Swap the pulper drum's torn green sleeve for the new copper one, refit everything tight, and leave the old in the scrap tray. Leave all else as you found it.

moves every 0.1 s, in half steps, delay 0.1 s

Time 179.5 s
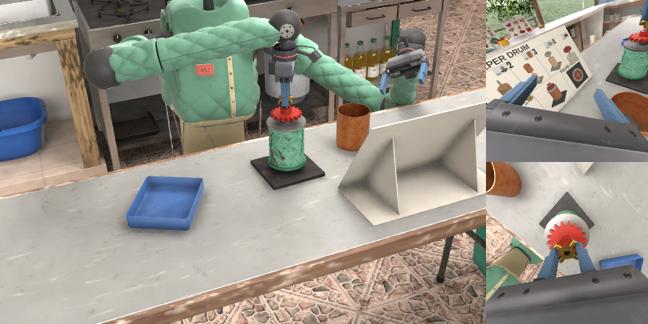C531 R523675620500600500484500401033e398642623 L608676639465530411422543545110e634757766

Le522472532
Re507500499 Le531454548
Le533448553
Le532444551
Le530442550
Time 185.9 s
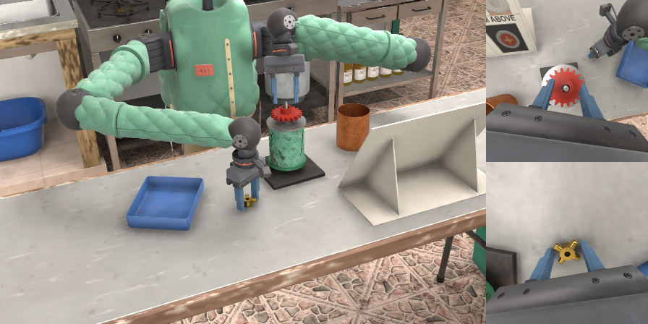C531 R492731577500600500434500425051e374671621 L523676619500591458400500500048e629670692

L497520501
L497512501
hold
hold
L498496504498500499460
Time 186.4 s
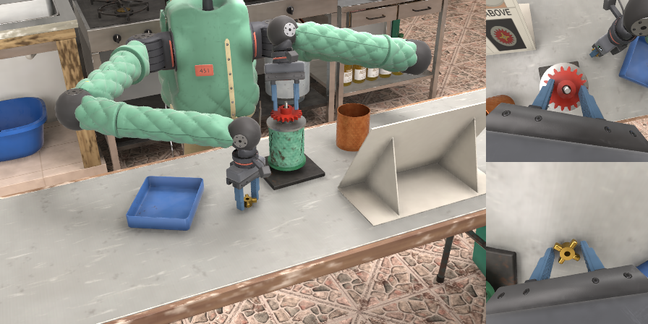C531 R492731577500600500434500425051e374671621 L523681619500591458400500500048e629672693

L498496504498500499460
L497496501500500500460
L497498501500500500467
hold
hold
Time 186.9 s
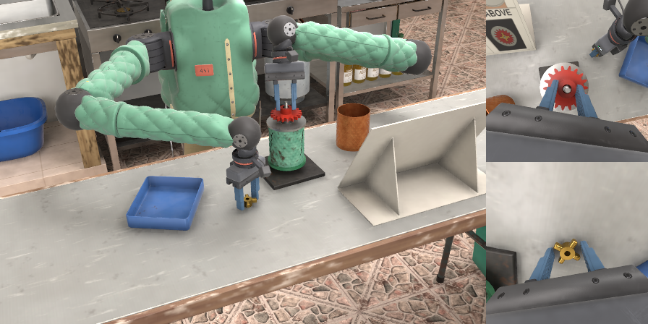C531 R492731577500600500434500425051e374670621 L523681619500591458400500500033e629672693

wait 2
L497474501
L497448501
L496428503
R496496503 L496428503
L498426504e491460495
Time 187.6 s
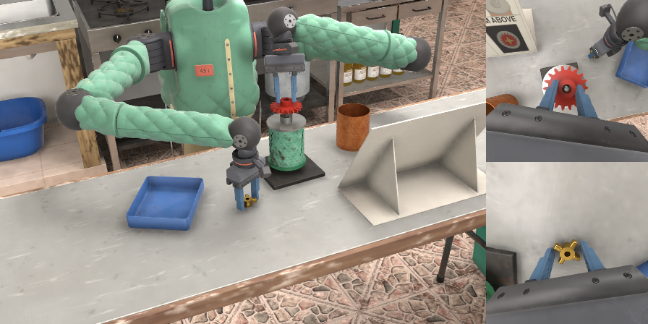C531 R492731577500600500434500425051e374670621 L523673619500591458400500500033e628668692

R499494502 L504428505500498500500e501440512
R499474502 L529448518500494500500e519458533
R499450502498500499519 L560472532500488500500e537490551
R501430503 L586490543497486501500e551516570
R503420504497502496500 L601500548498484499500e557520584
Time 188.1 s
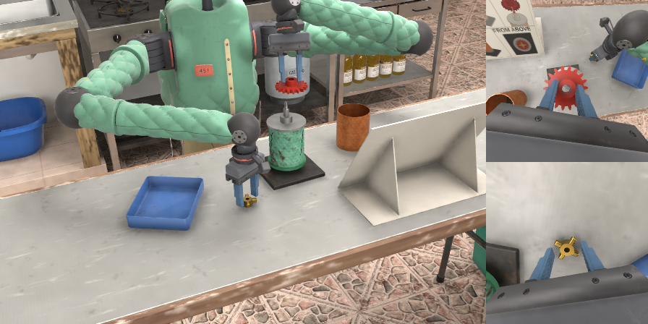C531 R492726577500600500434500425051e374668622 L529660622502591458400500496033e631658698

R506406510493504492500 L606510551500482500500e556526591
R510394516490504488500 L604514552500480500500e553528593
R516388526490502488500 L602518551500482500500e549532596
R521394534489504490500 L600520550501482498500e545532596
R528398542489504490500 L601528548501482498500e540530600
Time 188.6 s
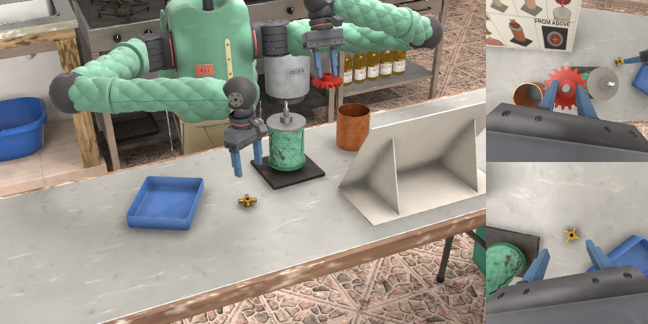C531 R495702580507600494432500427070e371658624 L556664634508590458402500481033e646663723

R533400549490504488500 L601532548500482500500
R537406555490502488500 L597532548500482500500
R538410561489504490500 L597536548500482500500
R542418567489504490500 L595544547500482500500
R546426572489504487500 L595548547500482500500
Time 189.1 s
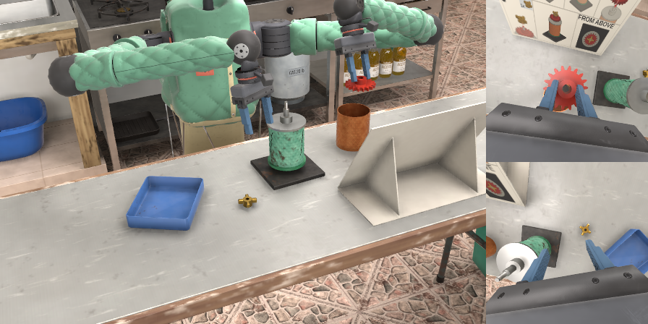C531 R504678592515597484430499429070e373646626 L583673646514590460406500465033e656671751

R550440581489504487500 L589552545501482498500
R553454584490504488500e539468503 L586558543501482498500
R550486581492502489500 L582566541500482500500
R544516571491502491500 L578574541500482500500
R530548550491502491500 L567580535498482499500
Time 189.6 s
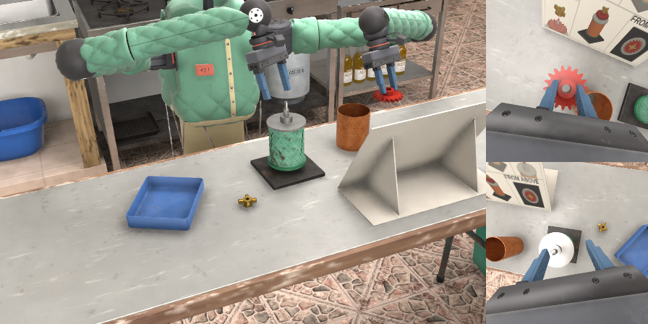C531 R518665612524593474427500431070e380636627 L607689657521591463413500451033e658676779

R518562530493502492500 L558586531498482499500
R506558514495502493500 L546592524500482500500
R501538507 L533596519501482498500
R498518504 L520590513501484498500
R499504502499500497500 L509572509500488500500
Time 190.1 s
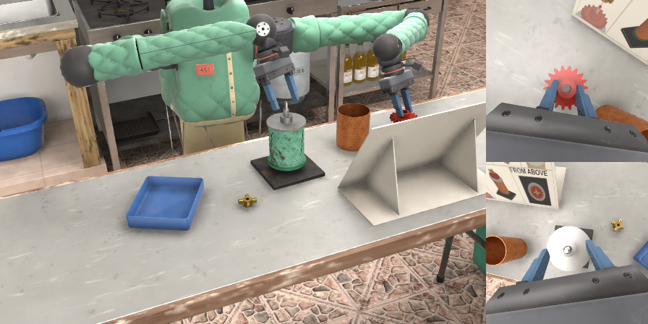C531 R523678619529590468426500433070e382642625 L621714663527591467422500437033e657678796

L502548505
R496496503500500500500 L498528504
L497510501
hold
hold
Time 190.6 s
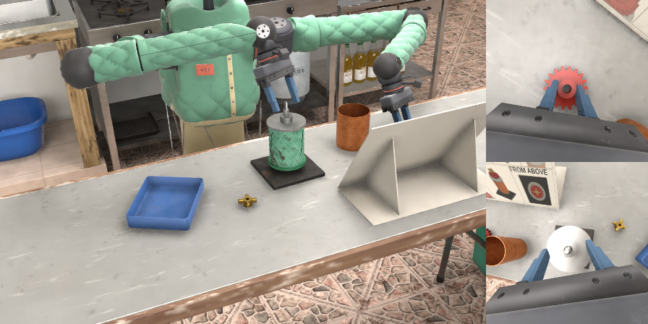C531 R523679620530590467426500433070e382642625 L623727664528591468426500433033e657679798

hold
R497512501500500500480 L497496501500500500519
R497526501
R497532501
R498528499e507516495
R499522502
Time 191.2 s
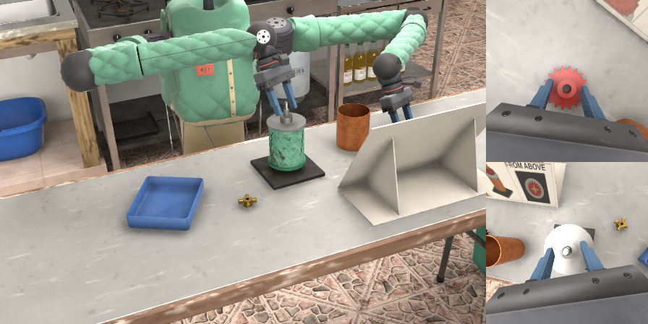C531 R523683619529590468426500433050e382645624 L623727664528591469426500433052e657679798

R499518502
R498510504
R497502501
hold
R497496501500500500460
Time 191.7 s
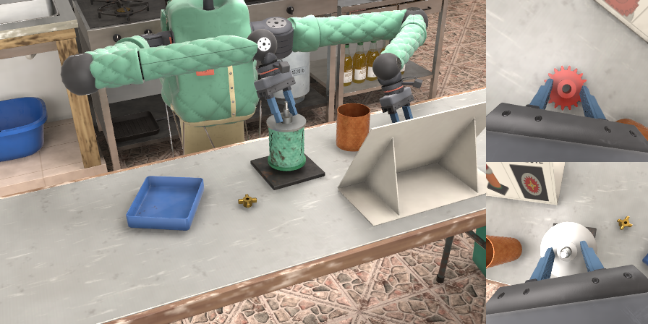C531 R523688619529590468426500433050e382646624 L623727664528591469426500433052e657679798

R496496503500500500460
R497496501498500499460
R497498501498500499465
hold
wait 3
R497474501
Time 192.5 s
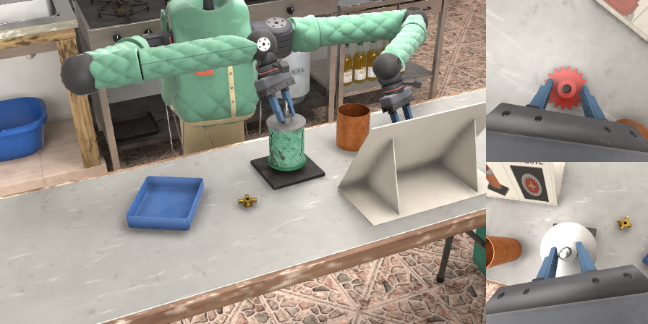C531 R523688619530590467426500433035e382646624 L623727664528591469426500433052e657679798

R497450501
R497430501
R496426503
R497426501
R497426501e513466509
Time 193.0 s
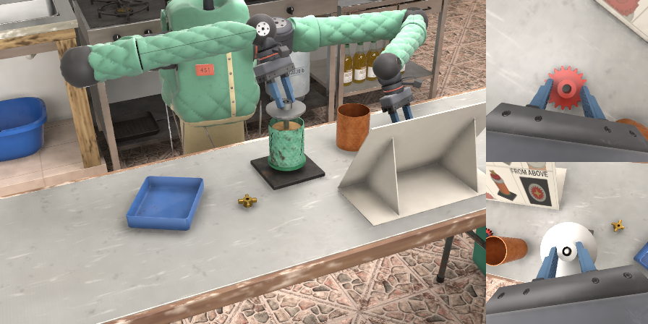C531 R523675619529590467426500433035e382642625 L623727664528591468426500433052e657679798

R499426502e513466509
R495428504e511470508
R483436507500502500500e498478508
R462446507501504498500e479484509
R432476514501506498500e451498511
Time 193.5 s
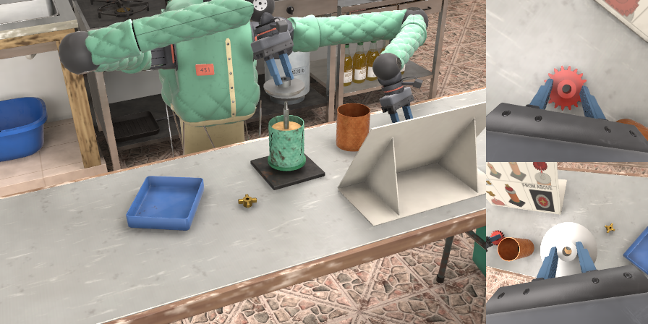C531 R521659620529590467425500434035e382633628 L623727664528591469426500433052e657679798

R405502518500508500500
R394530521500508500500
R394546521500508500500
R404562520500508500500
R411570519500508500500e422544515
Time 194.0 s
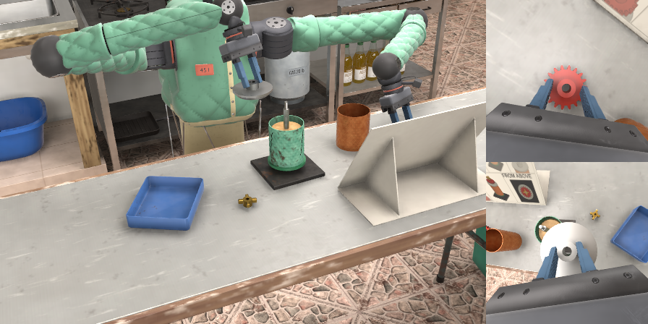C531 R498664624528590465421500439035e361636632 L623727664528591468426500433052e657679798

R418580518500508500500e426548516
R424584516500508500500e435550516
R432590514500508500500e445552514
R439596513502508501500e451558511
R451600511502508501500e463560506
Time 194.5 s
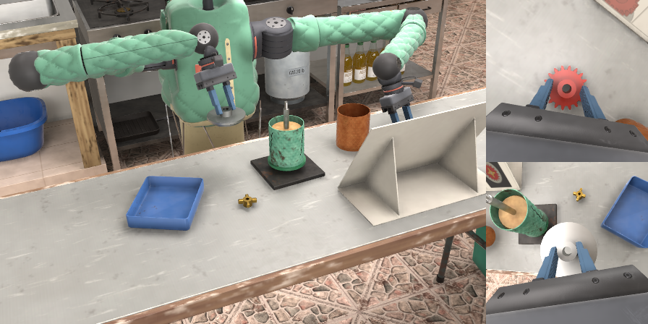C531 R479687628525589463417500445035e341648638 L623727664528591468426500433052e657679798

R459606510500508500500e470558505
R467606507500508500500e478556502
R476604508500508500500e490558497
R484594505500508500500e499558493
R491572504e504544493
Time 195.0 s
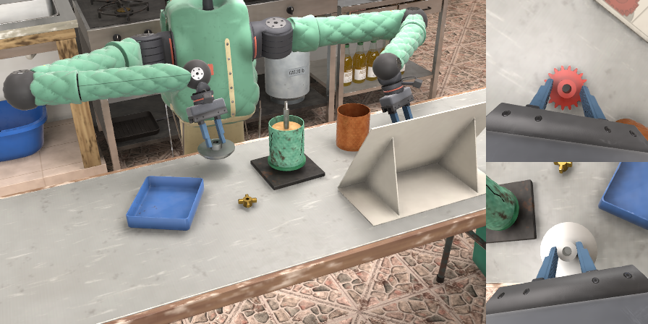C531 R470715630522590462413500451035e333662639 L623727664528591469426500433052e657679798

R495548502500502500500e503530495
R496528503e505522496
R498512504e506510497
hold
hold
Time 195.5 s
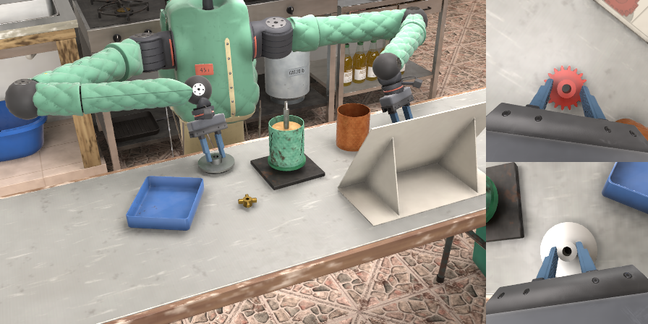C531 R470725630521590461412500453035e333669638 L623727664528591468426500433052e657679798

hold
R497500501500500500519
hold
hold
hold
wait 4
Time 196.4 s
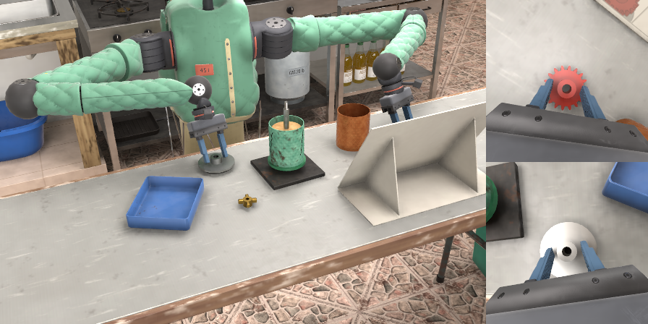C531 R470726630521590461412500453054e333669638 L623727664528591469426500433052e657679798

R499492502
R499474502
R499452502500500500540
R500432500500498500540
R503422499498496499540e505462503
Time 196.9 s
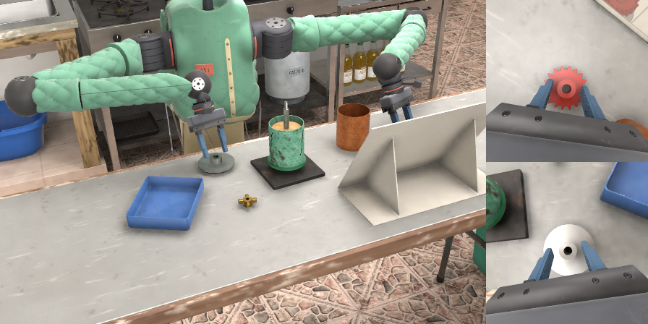C531 R470719630521590461412500452064e333667639 L623727664528591469426500433052e657679798

R513408498498494499535e513450500
R527398496498492499500e526448493
R541398495498492499500e541452486
R555400490499492497500e555452481
R565412489498492499500e562456476
